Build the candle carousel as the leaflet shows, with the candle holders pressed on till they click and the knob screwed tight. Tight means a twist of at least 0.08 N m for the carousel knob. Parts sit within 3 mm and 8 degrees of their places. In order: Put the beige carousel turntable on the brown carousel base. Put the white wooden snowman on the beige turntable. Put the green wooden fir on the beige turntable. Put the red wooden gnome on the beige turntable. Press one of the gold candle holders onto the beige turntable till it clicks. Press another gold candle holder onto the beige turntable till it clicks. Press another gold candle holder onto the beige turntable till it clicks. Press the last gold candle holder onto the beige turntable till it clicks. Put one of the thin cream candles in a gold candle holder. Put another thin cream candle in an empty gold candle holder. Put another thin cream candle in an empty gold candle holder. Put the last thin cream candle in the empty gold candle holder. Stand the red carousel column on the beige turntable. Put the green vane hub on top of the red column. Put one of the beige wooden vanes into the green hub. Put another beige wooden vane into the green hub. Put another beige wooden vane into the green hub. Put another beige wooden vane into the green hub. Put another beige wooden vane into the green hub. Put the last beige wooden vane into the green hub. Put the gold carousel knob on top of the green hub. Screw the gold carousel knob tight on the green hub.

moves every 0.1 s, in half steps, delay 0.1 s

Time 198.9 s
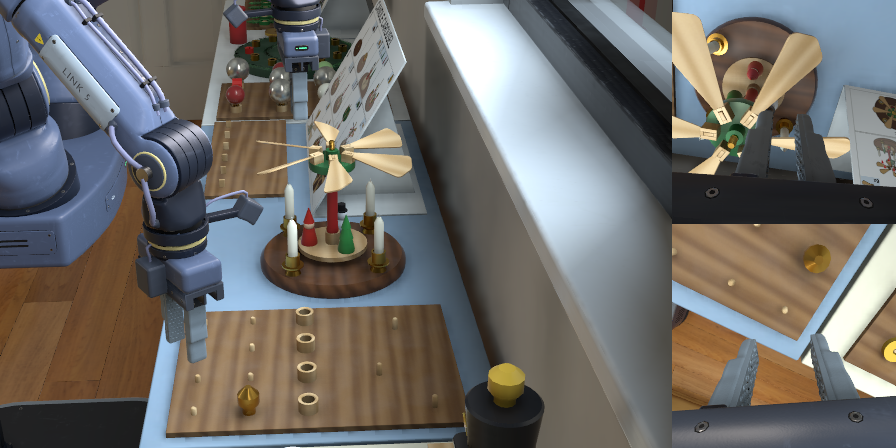C526 R464666493499600500569501428040e413555516 L488633601501600500470500595017e444555666

R563538505499450498500 L466494550498406501500
R537534502499470498500 L461494558500406500500
R518526503499484498500 L457492563500408500500
R504516502 L452492571501408502500
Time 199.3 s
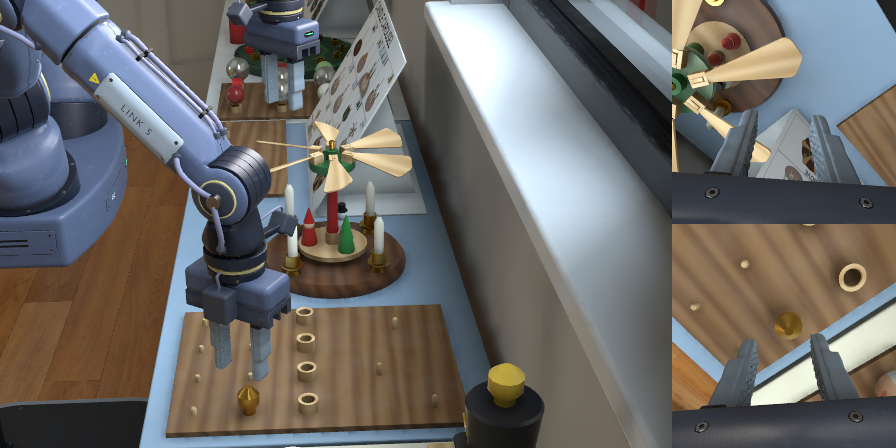C526 R476673494500600500588500453040e420563512 L481632612500600500416500555040e434546673

L449492577501408502500
R498500501 L444492583500406500500
R498496501500500500500 L441490590500406500500
L439492594501406502500
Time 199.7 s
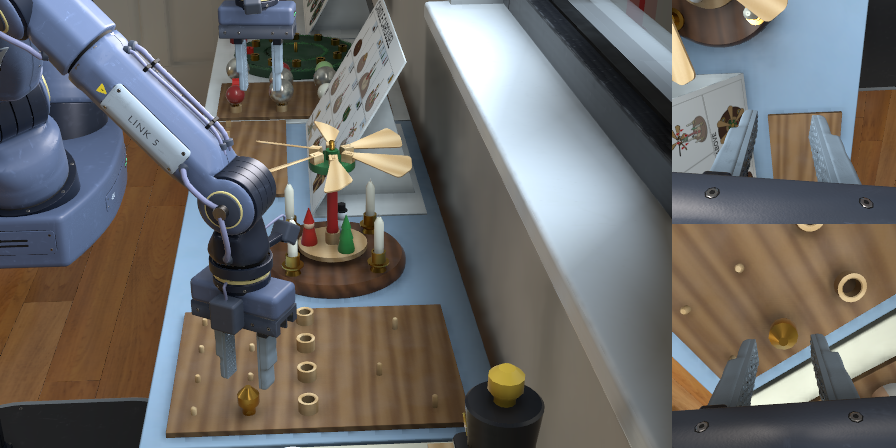C526 R476675494500600500589500455040e421563512 L470631628501600499400501492040e419538682

L439492594501408502500
L445492582500420500500
L452492571500432500500
L465494553501450502500
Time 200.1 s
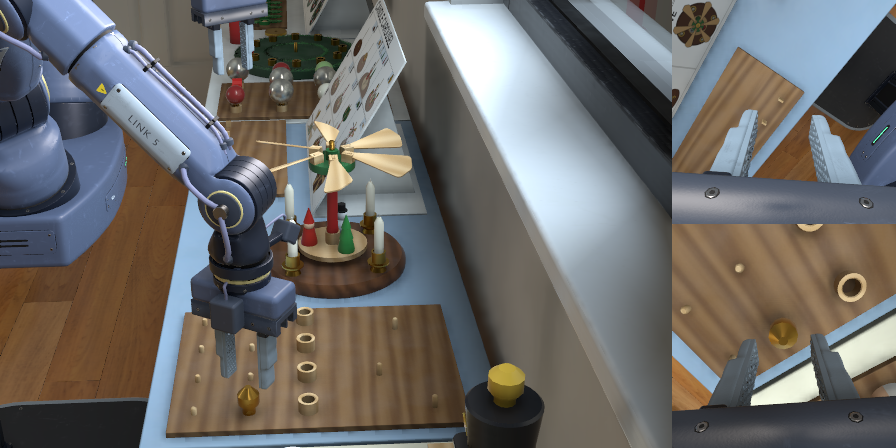C526 R476675494500600500589500455040e421563511 L459629646501600499424500435040e402534691

L478498536501466502500
L487498520501482502500
hold
hold
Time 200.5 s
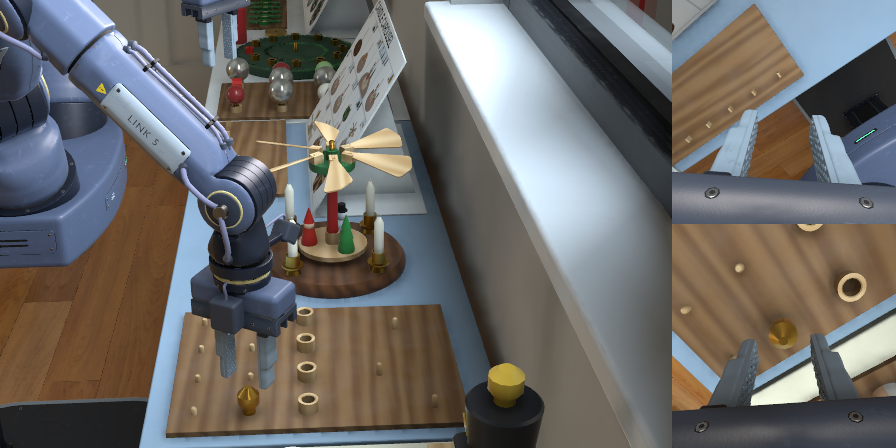C526 R476675494500600500589500455040e421563511 L455628652500600500440500420040e398534693

L498500501500500500500
hold
hold
R498518501
R497534502
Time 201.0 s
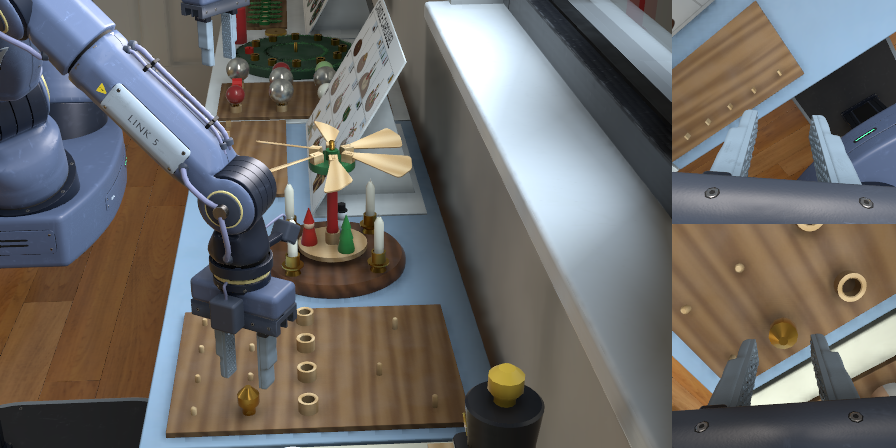C526 R476676494500600500589500455040e421564511 L455629652500600500440500420040e398534693

R497538502
R497530502e506520487
R498516501
hold
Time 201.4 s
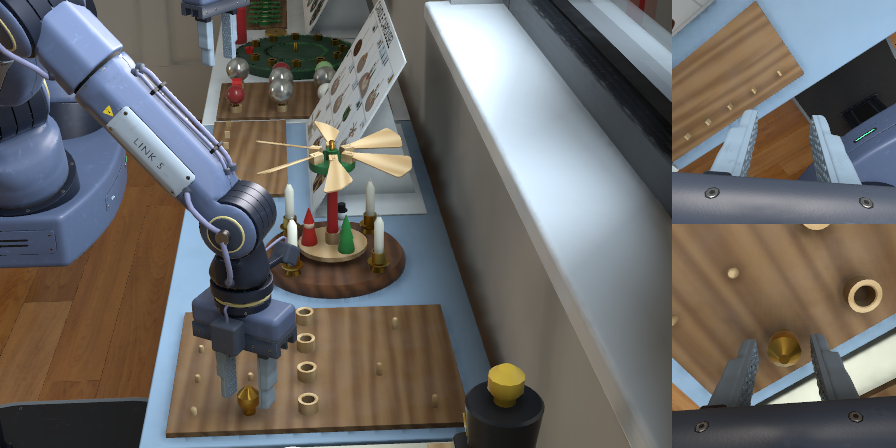C526 R476683494500600500589500455040e423568509 L455629652500600500440500420040e398534693

hold
R498498501500500500477
hold
hold
hold
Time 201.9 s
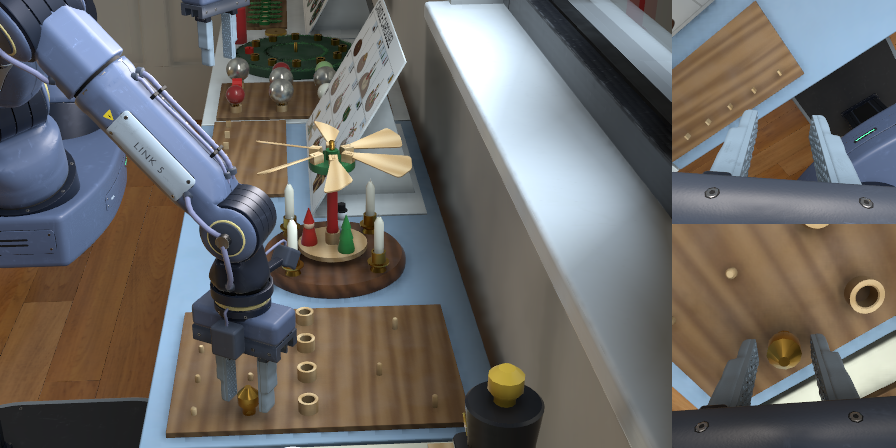C526 R476683494500600500589500455033e423568509 L455629652500600500440500420040e398534693

hold
hold
R498494501
R498482501
R498470501500500500504
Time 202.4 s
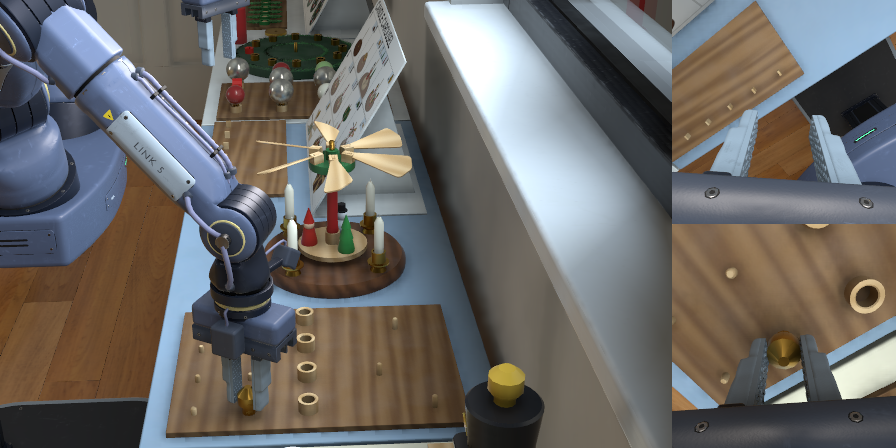C526 R476683494500600500589500455024e422568509 L455629652500600500440500420040e398534693

R498466504
R499472503
R498484501
hold
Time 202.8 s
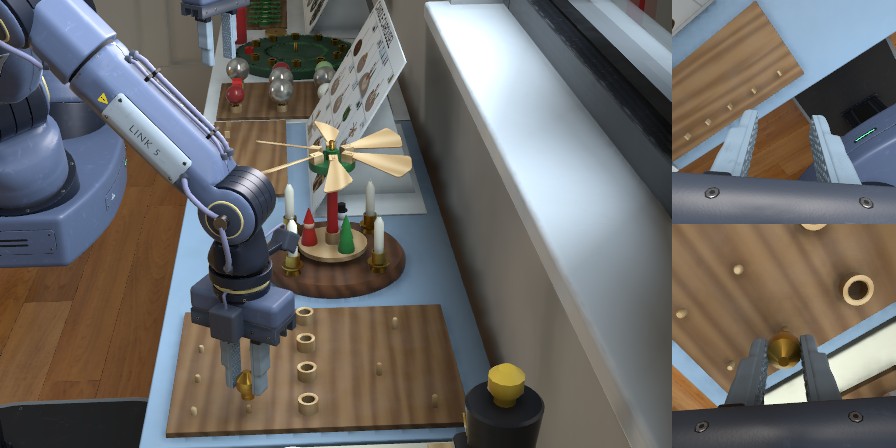C526 R476677494500600500589500455024e421565510 L455629652500600500440500420040e398534693

hold
hold
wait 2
R502488518499494498500
R505476535499486498500
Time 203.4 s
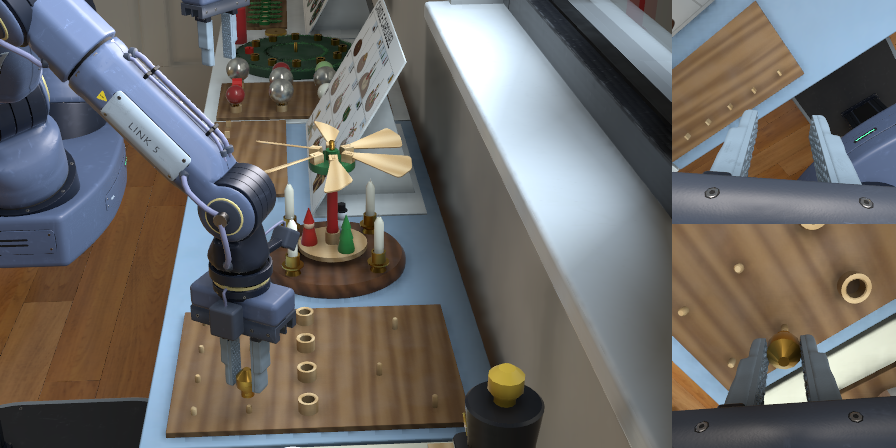C526 R476677494500600500589500455025e421564511 L455629652500600500440500420040e398534693

R513458561500476500500
R516448577501470502500
R521436596500462500500
R519434601500458500500
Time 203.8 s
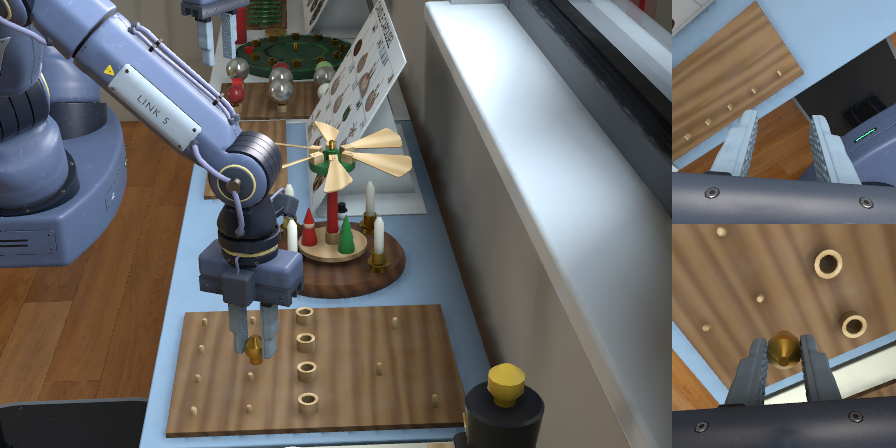C526 R479668507500600500596500472025e420557517 L455629652500600500440500420040e398534693

R520432603500458500500
R522430605500458500500
R522432605500456500500
R522434605501454502500
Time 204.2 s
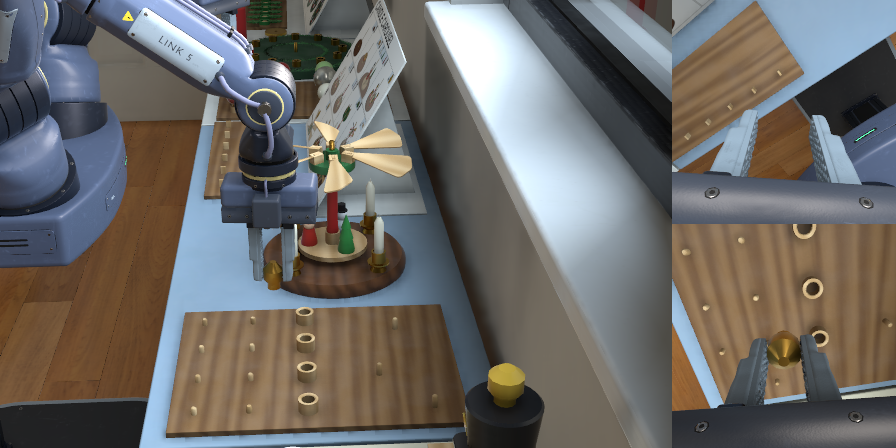C526 R484654528500600499600500502025e419551524 L455629652500600500440500420040e398534693

R524436605503452501500
R524438605502450499500
R524440605500446500500
R525442607500440500500e536510515
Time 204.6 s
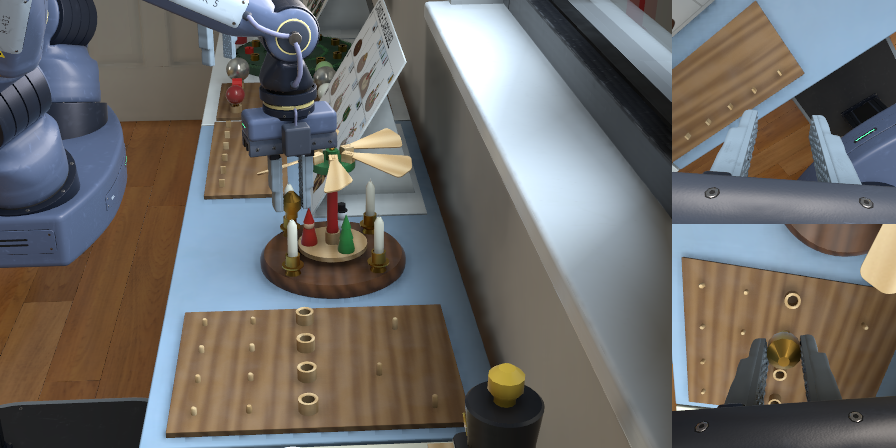C526 R489641550500600500593500537025e422549529 L455629652500600500440500420040e398534693

R529448612500432500500
R530454611500424500500
R530466607500420500500
R529480598502424499500
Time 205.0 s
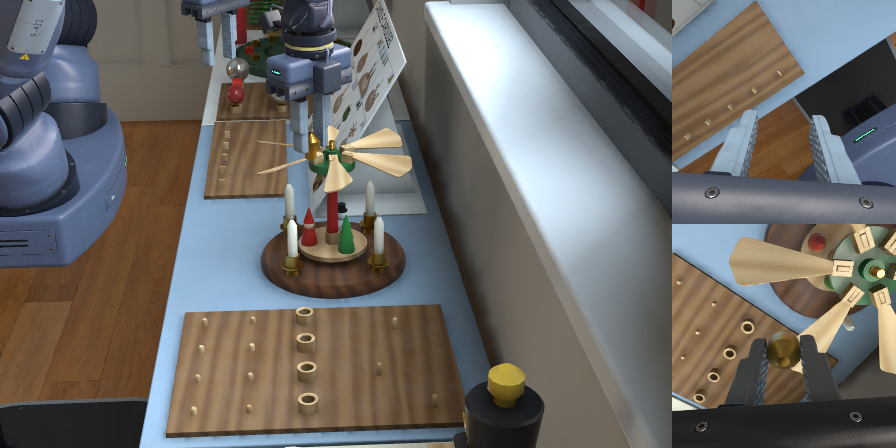C526 R496631573500600500563500578025e433553533 L455629652500600500440500420040e398534693

R525498584502432499500
R519512564502448499500
R509522537500468500500
R502520515500486500500
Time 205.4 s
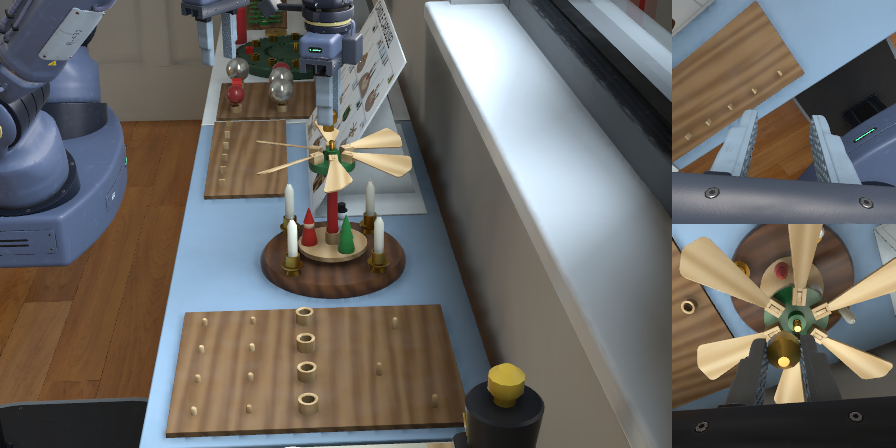C526 R501631589500600500523500597025e443558538 L455629652500600500440500420040e398534693

R498512504
hold
hold
hold
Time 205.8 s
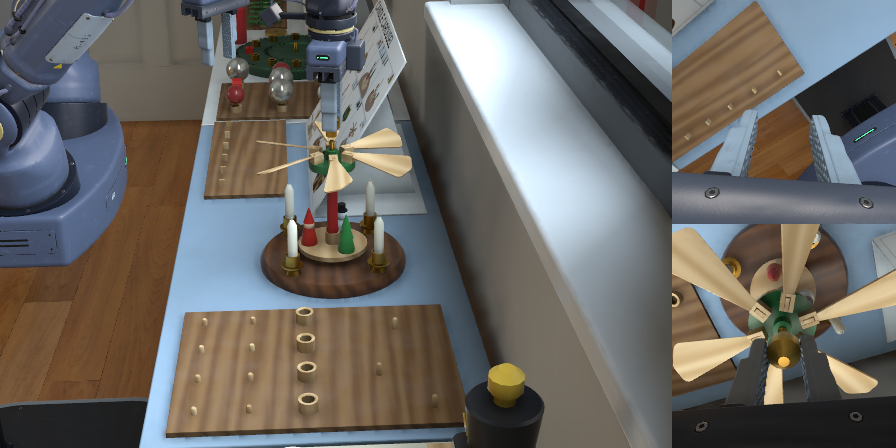C526 R501634590500600500520500598025e444559538 L455629652500600500440500420040e398534693

hold
hold
R499500498
hold
hold
R497498499
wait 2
R500500500
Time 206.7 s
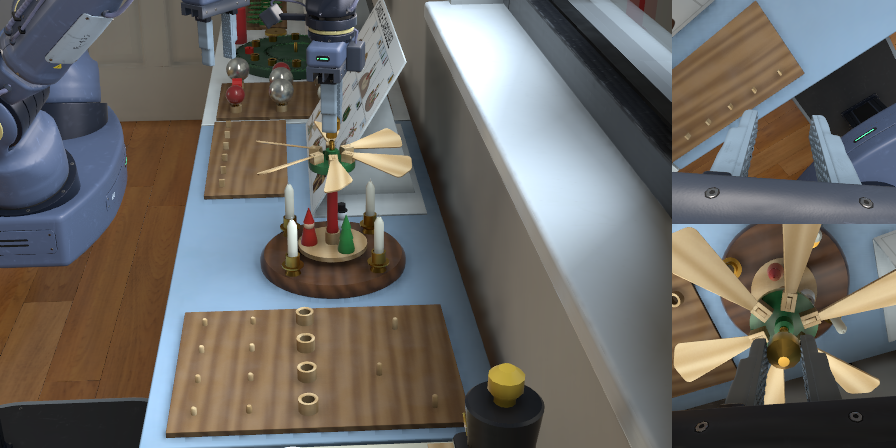C526 R501634589500600500520500598025e444559538 L455629652500600500440500420040e398534693

R499504498
R499508498
R497512499
R498512501
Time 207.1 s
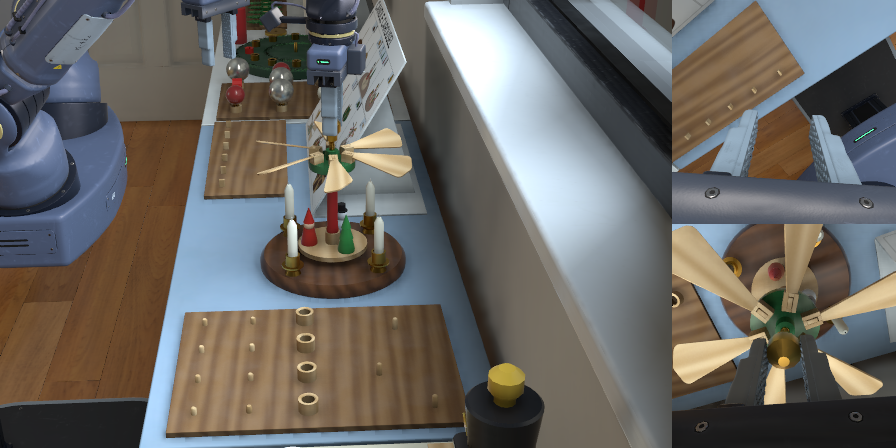C526 R501636589500600500520500598025e444560538 L455629652500600500440500420040e398534693

R498510501
R498506501
hold
hold
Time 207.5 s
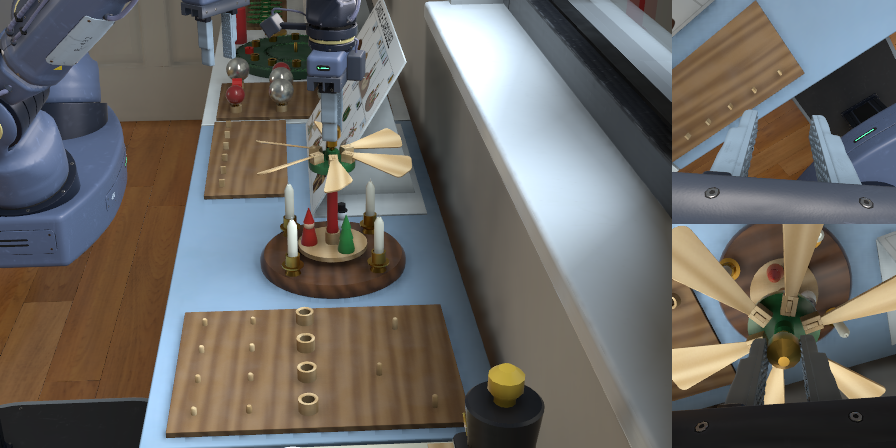C526 R501637589499600500520500598025e445560538 L455629652500600500440500420040e398534693

R499500498500546500500
R499500498499594498500e493486512
R499500498499618498500
R499500498500618500500
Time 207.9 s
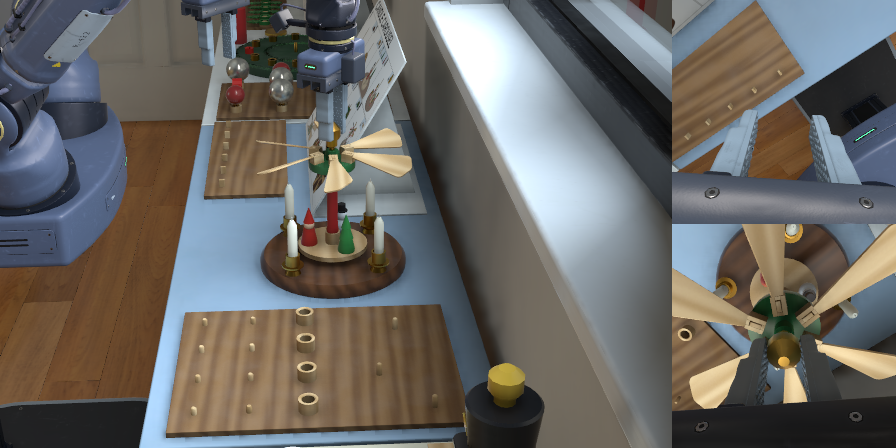C526 R501637589500600500567500574025e444558540 L455629652500600500440500420040e398534693

R499500498500618500500
R499500498499618498500
R499500498499620498500
R499500498500620500500
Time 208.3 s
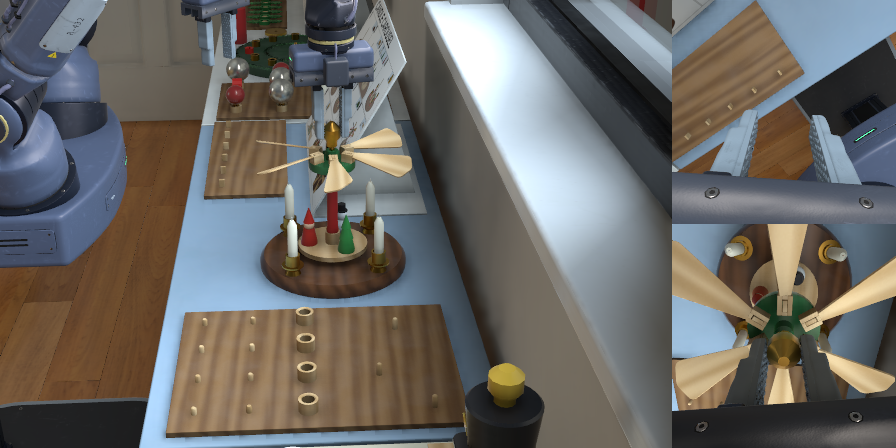C526 R501637589500600500600500499025e441553544 L455629652500600500440500420040e398534693

R499500498500620500500
R499500498499618498500e495488518
R499500498499618498500
R499500498500620500500
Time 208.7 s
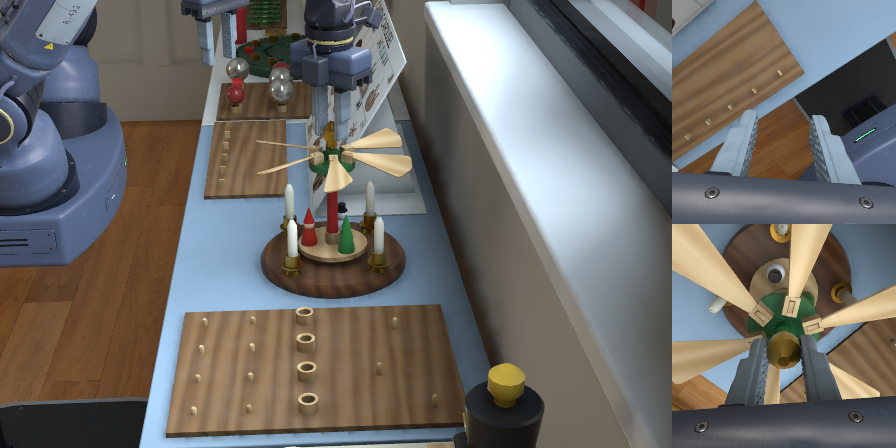C526 R501637589500600500564500423025e439550548 L455629652500600500440500420040e398534693

R499500498500618500500
R499500498500618500500
R499500498500618500500
R499500498500620500500
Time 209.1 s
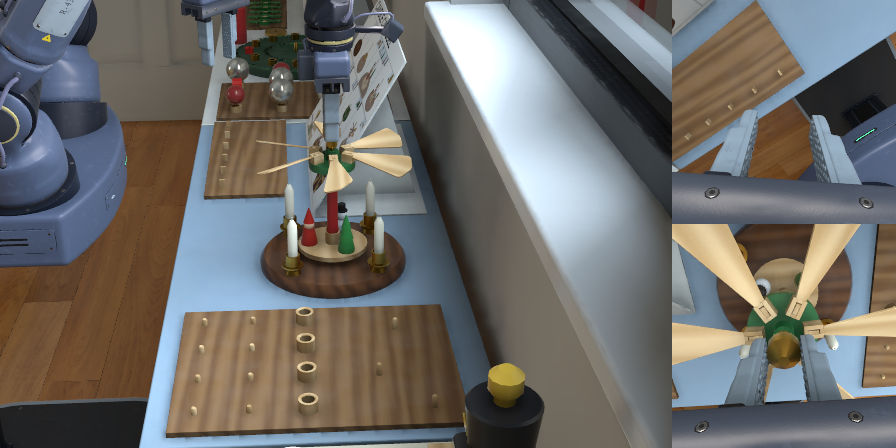C526 R500637589500600500484500401025e438547554 L455629652500600500440500420040e398534693

R499500498500618500500
R499500498500618500500
R499500498500618500500
R499500498498620501500e495494522
